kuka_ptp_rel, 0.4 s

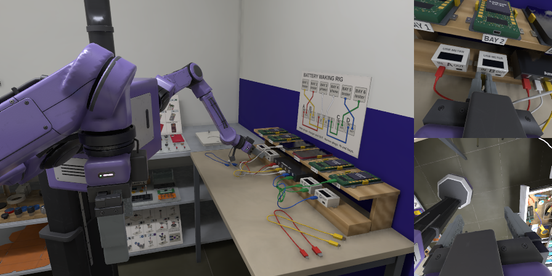R joints 135 106 75 142 -4 -159 86, 279 -360 315, 0 0 -100, 42 -91 0, 94. L joints 151 71 -32 97 -46 36 -27, 456 646 66, 76 36 -54, 43 -90 0, 12. Torso joints 772. Base. Camera 479 -656 556, -22 93 -30, 97 22 -1

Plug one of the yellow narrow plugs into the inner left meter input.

R: PTP_REL {A1 0.32, A2 -0.40, A3 -0.55, A4 -0.19, A5 -0.45, A6 0.43, A7 -0.20}
L: PTP_REL {A1 -1.84, A2 1.50, A3 3.54, A4 -2.31, A5 1.35, A6 -2.42, A7 -1.15}
L: GRIP(0.0)
